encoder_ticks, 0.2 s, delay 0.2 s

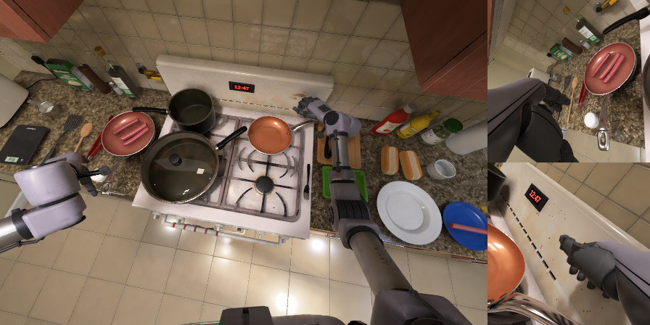R joints 31 14 67 47 -49 -41, 696 -314 127, 35 14 -93, 84 39 37, 0, tips 64 95 79, 24 80 105, 5 84 111, -14 78 106, -33 68 91. L joints -30 102 137 33 -80 94, 401 465 295, -14 28 -95, -86 -51 -3, 96, tips 15 12 123, 26 -105 124, 5 -106 125, -16 -106 122, -40 -102 103. Torso joints 728. Base. Camera 216 -3 818, 36 -2 -93, -6 -100 0
2403,2211,2814,2577,1488,1577,0,64,95,79,24,80,105,5,84,111,-14,78,106,-33,68,91,1702,3212,3611,2422,1140,3115,96,15,12,123,26,-105,124,5,-106,125,-16,-106,122,-40,-102,103,728,0,0,2048

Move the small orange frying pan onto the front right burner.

2414,2204,2715,2632,1548,1487,0,63,97,79,24,72,100,5,75,106,-14,70,101,-32,62,87,1702,3211,3611,2422,1140,3115,96,15,12,123,26,-105,124,5,-106,125,-16,-106,122,-40,-102,103,728,0,0,2048
